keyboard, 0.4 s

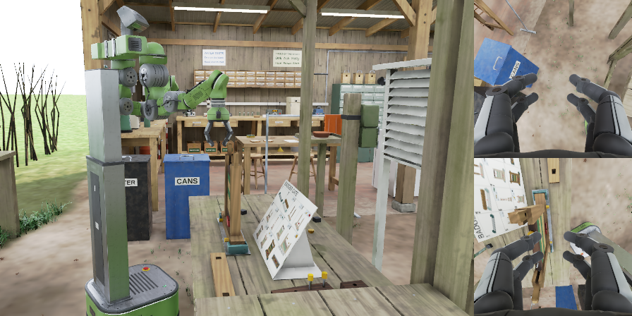R -76 218 1570, 1 100 1, -100 1 -9, 34, tips 19 -25 147, 18 25 147, -18 24 146, -18 -25 147. L -349 155 2672, 38 82 43, 47 23 -85, 50, tips 18 33 147, 18 -33 146, -18 -33 146, -18 33 146. Base. Camera 1364, 0 18 98, 100 -1 0

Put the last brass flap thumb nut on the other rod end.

R> r1 w1 L> a1 f1 w1 B -7 -31 -7.3
